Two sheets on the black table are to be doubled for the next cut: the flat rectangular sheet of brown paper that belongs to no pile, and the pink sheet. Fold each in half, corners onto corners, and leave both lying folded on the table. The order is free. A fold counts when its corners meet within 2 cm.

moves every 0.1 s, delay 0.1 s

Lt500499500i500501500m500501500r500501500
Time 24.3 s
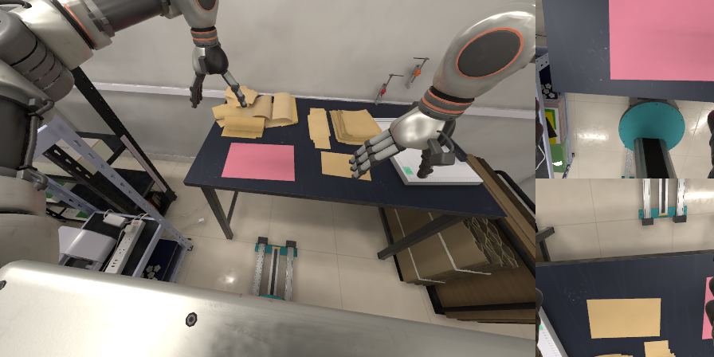C551 R567576316500600500401500514126t500425645i523574647m500574647r477574647e635509269 L461571383500600500599500486126t500576645i523426647m500426647r477426647e399525329

L504505501t500494500i500506500m500506500r500506500
L511514502t500488500i500512500m500512500r500512500
L517522503500499500500t500489500i500511500m500511500r500511500
L519525504t500490500i500511500m500511500r500511500
L519528504500499500500t500493500i500511500m500511500r500511500
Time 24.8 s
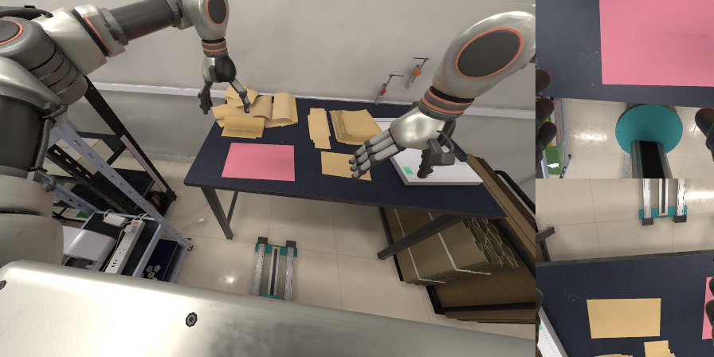C551 R567576316500600500401500514126t500425645i523574647m500574647r477574647e635509269 L467579384500600500599500487106t500563645i523439647m500439647r477439647e404529331

L518529503t500494500i500510500m500510500r500510500
L516530503500499500500t500494500i500504500m500504500r500504500
L515531503501499500500t500493500i500503500m500503500r500503500
L513531503501498500500t500499500i500502500m500502500r500502500
L512532502t500488501i500510500m500510500r500510500
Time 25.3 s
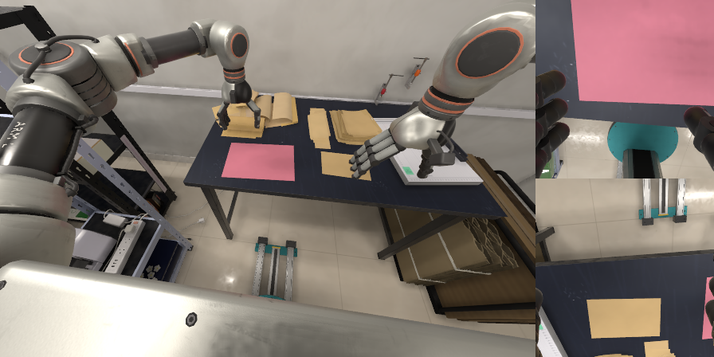C551 R567576316500600500401500514126t500425645i523574647m500574647r477574647e635509269 L476594385499600500599501489090t500556646i523448647m500448647r477448647e409535335

L510533502t500498499i500501500m500501500r500501500
L508533501500499500500t500492500i500503500m500503500r500503500
L506533501t500502499i500496500m500496500r500496500
L504534501500499500500
L503530500
